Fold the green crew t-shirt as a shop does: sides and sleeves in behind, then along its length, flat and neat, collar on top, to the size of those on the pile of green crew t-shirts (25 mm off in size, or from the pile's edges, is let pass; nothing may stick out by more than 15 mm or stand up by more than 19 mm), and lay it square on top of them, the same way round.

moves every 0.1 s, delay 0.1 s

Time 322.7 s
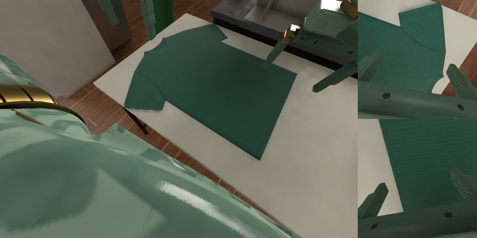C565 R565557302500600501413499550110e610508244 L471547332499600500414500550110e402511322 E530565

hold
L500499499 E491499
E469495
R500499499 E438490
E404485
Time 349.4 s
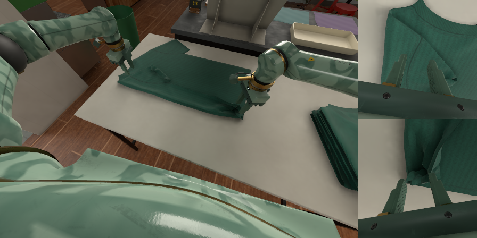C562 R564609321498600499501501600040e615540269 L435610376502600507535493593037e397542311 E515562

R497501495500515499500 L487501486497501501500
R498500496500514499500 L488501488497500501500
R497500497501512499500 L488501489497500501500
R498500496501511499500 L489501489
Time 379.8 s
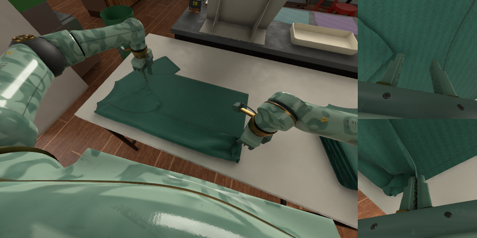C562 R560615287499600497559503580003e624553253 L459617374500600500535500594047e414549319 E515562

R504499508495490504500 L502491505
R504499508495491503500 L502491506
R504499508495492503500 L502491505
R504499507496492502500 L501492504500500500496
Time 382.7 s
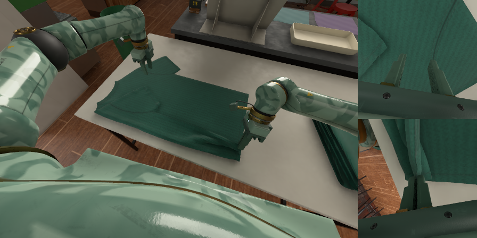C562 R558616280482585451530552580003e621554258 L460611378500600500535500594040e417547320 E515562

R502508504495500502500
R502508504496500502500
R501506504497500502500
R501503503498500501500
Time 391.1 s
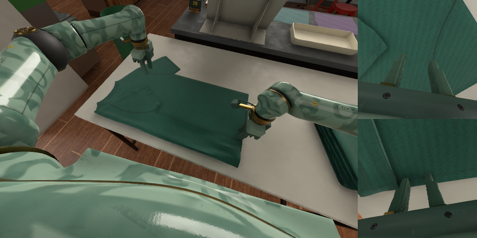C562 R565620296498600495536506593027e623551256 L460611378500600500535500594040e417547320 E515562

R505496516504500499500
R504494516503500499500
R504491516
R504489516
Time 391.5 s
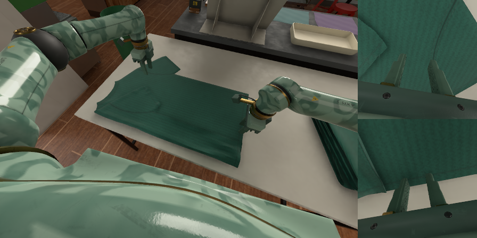C562 R567618304500600500536500593030e622550258 L460611378500600500535500594040e417547320 E515562

R503485516
R503482517
R503480517
R502480516
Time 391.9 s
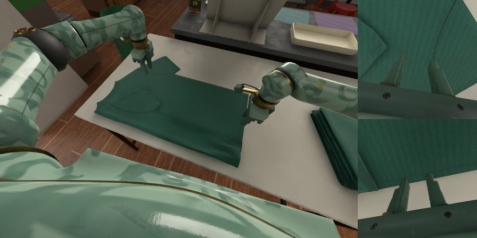C562 R568612310500600500536500593030e621546261 L460611378500600500535500594040e417547320 E515562

R501487509
R500494503
hold
hold
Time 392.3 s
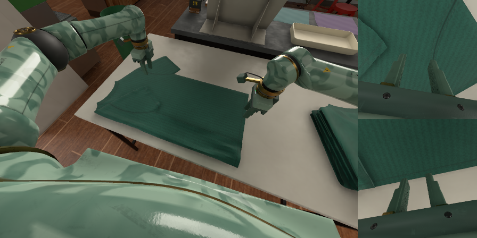C562 R569607314500600500536500593030e620544262 L460611378500600500535500594040e417547320 E515562

hold
B502500497
B506500491
B510501484
B514501478
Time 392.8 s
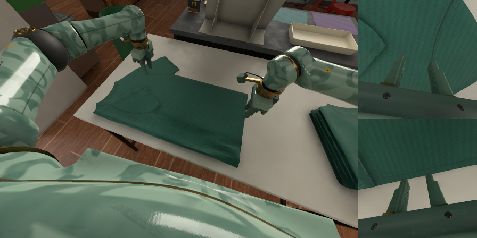C562 R569607314500600500536500593030e621544262 L460611378500600500535500594040e418547322 E515562

L500500500 B517501473
B519501470
B520502468
B521502467
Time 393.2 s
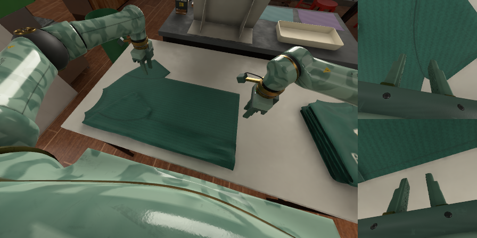C562 R569607313500600500536500593030e621544262 L460611378500600500535500593040e419547322 E515562

B521501466
B520501468
B518501472
B515501476
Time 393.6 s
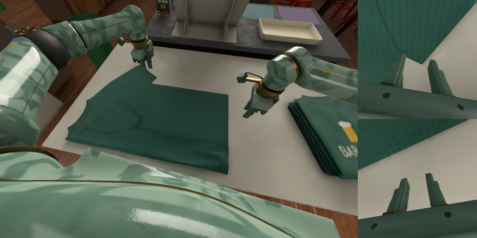C562 R569607313500600500536500593030e621544262 L460611378500600500535500593040e418547322 E515562

B511501481
B508501487
hold
hold
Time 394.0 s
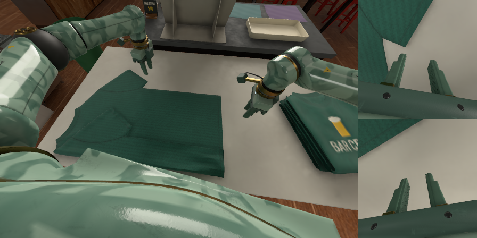C562 R569607313500600500536500593030e620544262 L460611378500600500535500594040e417547320 E515562

hold
R500499499
hold
hold
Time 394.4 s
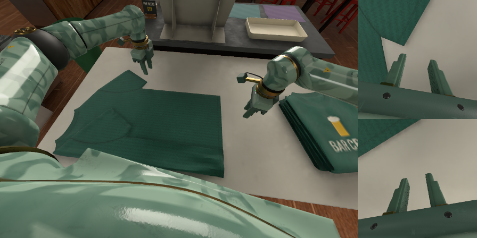C562 R569607313500600500536500593030e620544262 L460611378500600500535500594040e417547320 E515562

hold
E501500
E511502
E528506
E539508
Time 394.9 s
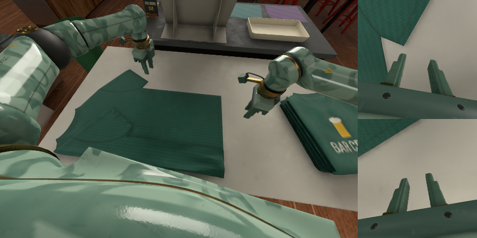C563 R572607311500600500540500592030e621544258 L466611380500600500539500592040e421546324 E517563

E534507
hold
hold
hold
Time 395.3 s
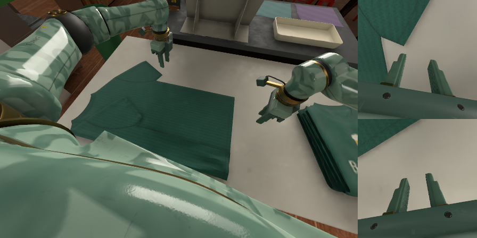C564 R580607302500600500550500586030e623543244 L483610383500600500549500587040e432546333 E524564

hold
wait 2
R497501504500499500500 L495500502500499500500
R494502509500498500500 L490501504500498500500
R492503514500497500500 L485501506500497500500
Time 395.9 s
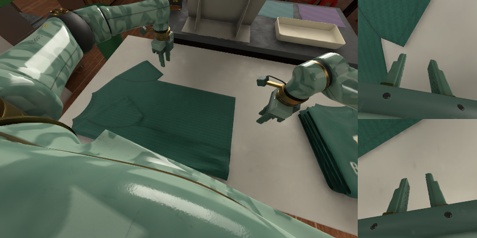C564 R579607304500600500549500587030e622544246 L481611384500600500549500587040e431546333 E524564

R491503516500496500500 L482501507500496500497
R490503518500496500500 L480501508500496500500
R489504520501496500500 L478502509500496500500
R488504522501495500500 L476502510500496500500
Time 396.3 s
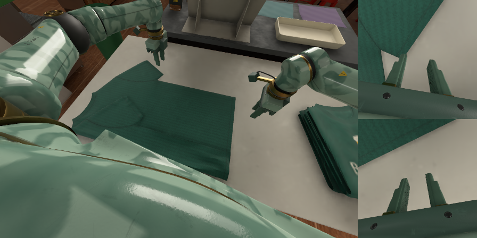C564 R575609312500600500544500590030e617545253 L473612387500600500544500590037e428547332 E524564

R488505523500495500500 L476502510500495500500
R487505523500495500500 L476502510501495500500
R487505523500495500500 L475503511501495500497
R487504522501495500500 L475502510500495500500
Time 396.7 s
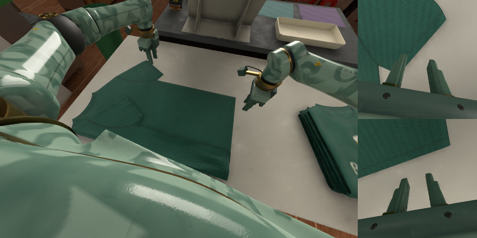C564 R569611323500600499537501593030e610546262 L462613393500600500536500593034e425547331 E524564

R488504522501495500500 L477501510500495500500
R490504519501495500500 L480501509500496500500
R491503517500496500500 L482502508500496500500
R492502514500497500500 L485502506500497500500
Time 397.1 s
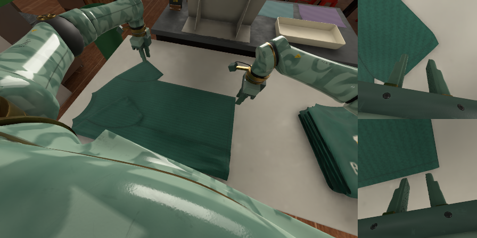C564 R565613330500600499531501595030e602546268 L454614396500600499531500595034e424548331 E524564

R493501511501498500500 L488501504501498500500
R496501506 L493500502
R499500502 L497499500500499501500
R500499500500499500500
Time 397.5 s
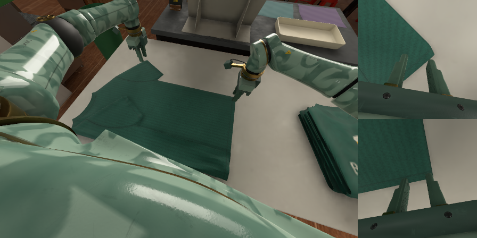C564 R563614333500600500529500596030e599547271 L451614397500600500529500596034e424548331 E524564

L500499500500500500500
hold
hold
hold
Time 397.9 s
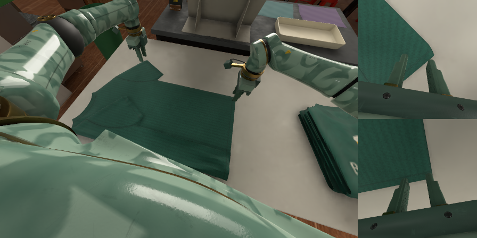C564 R563613334500600500528500596030e599547271 L451614397500600500529500596034e424548331 E524564

hold
R500503500 L500502500
R501506500 L500505500
R502508501 L500508500
R503508501 L500509500
R503509501 L500510501
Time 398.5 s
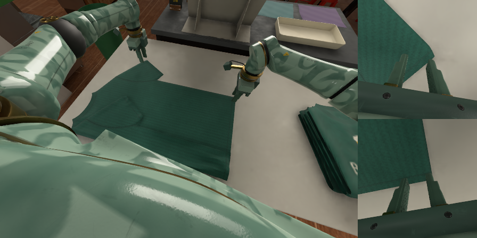C564 R564616334500600500528500596030e598548271 L451617398500600500529500596034e425550331 E524564

R503510501501500499500 L500510501
R502509501 L499509500
R501506501 L500506500
R501503500 L500503500
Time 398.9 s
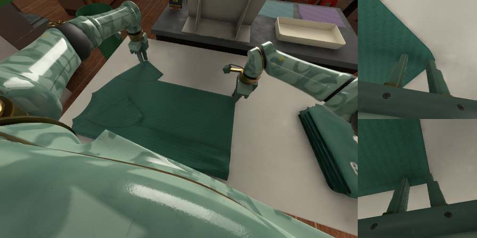C564 R565620335501600500529500596030e597550271 L450621398500600500529500596034e427552331 E524564

hold
hold
hold
hold
R500499500
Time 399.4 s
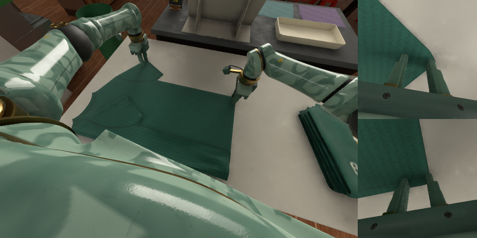C564 R565621335501600500529499596030e597551271 L451622398500600500529500596034e428552331 E524564

hold
R499498499
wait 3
R500500500
R500502500 L500501500
R500503499 L500502500
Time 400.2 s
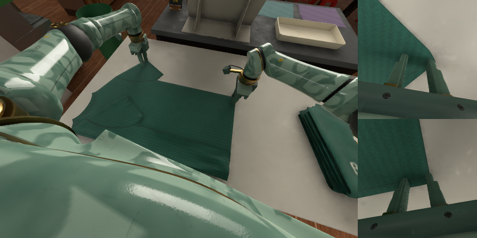C564 R565621335501600500529499596030e597551271 L451622398500600500529500596034e428552331 E524564

R500503499 L500503499
R500502500 L499503499
R500503500 L499503499
R500503499 L500503500500500500497
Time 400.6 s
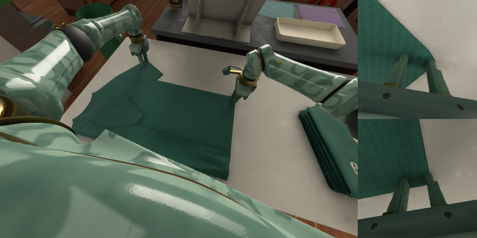C564 R565622335501600500529499596030e597551271 L450623398500600500529500596034e428553331 E524564

R500503499 L500503500
hold
hold
hold
hold
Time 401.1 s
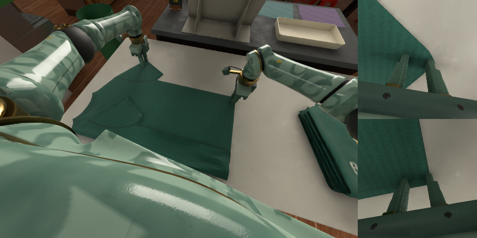C564 R565622335500600501529499596030e597551271 L450623398500600500529500596031e429553331 E524564

L500503500
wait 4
R500503499500500500497 L500503499500500500497
R500503498 L500503498
R499503497500500500493 L499503498500500500496
R499503497 L499503497
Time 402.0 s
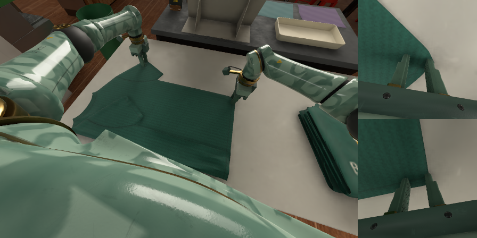C564 R565622335500600501529499596023e597551271 L450623398500600500529500596024e428553331 E524564

R499503497500501500496 L499503497500500500496
L499502497
R499503497500500500497 L499503497500500501496
L499503497
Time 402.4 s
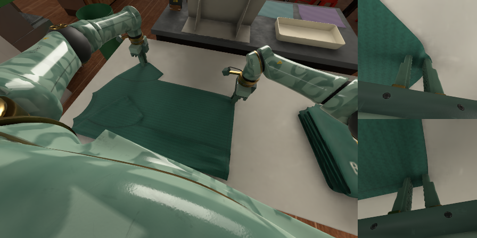C564 R565622334500600501529499596016e598551270 L450623397500600500529500596016e426553330 E524564

R500503497499500500496 L499503497500500500496
R500503497 L499503497
R499503496500500500494 L499503497500500500494
R499503495500500500494 L498503496499500500494
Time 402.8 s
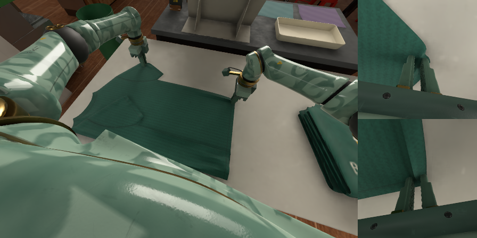C564 R564622333501600501529499596005e599551270 L450623396500600501529499596004e424553330 E524564

R499503496 L498503496
hold
L499503498500500501500
hold
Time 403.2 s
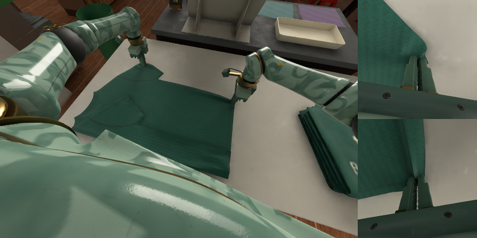C564 R564622332501600501529499596005e599551270 L450623395500600500529500596004e423553330 E524564

hold
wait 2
R500501499500500500500 L499497499
R500499498 L499492498
R500497498501500500500 L500487498
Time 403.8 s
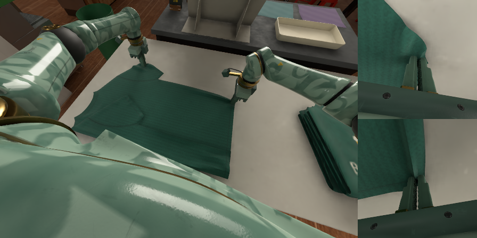C564 R564622332500600501529499596005e599551269 L449622395500600500529500596004e422552329 E524564

R499495498502499500500 L500483497
R500493499502500500500 L499482496
R499493498502500499500 L498482495
R499493497503500499500 L498480493
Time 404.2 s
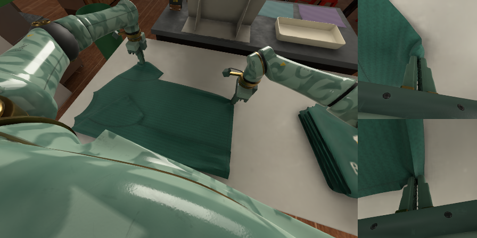C564 R564619331501600504529496596005e601550268 L449615393500600500529500596004e418549329 E524564

R499492496503500499500 L497479491
R499491496503500499500 L497478489
R499492495503500499500 L496478487
R498492494503500499500 L495478483
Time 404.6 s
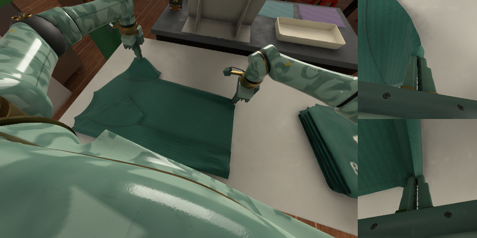C564 R564616330502600508529492595005e604548266 L448607390499600500529500596004e411545327 E524564

R498492494503500499500 L494478481
R498491493503500499500 L493479478
R497492491504500499500 L492479476
R497492490504500499500 L492480472
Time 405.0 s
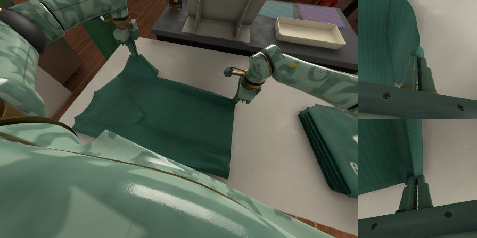C564 R563613327504599512529487595005e607546264 L446598382500600501529499596004e402541322 E524564

R497493490504500499500 L492482470
R497493489504500499500 L490483468
R496494488503500499500 L489486466
R497495488503500499500 L489488464
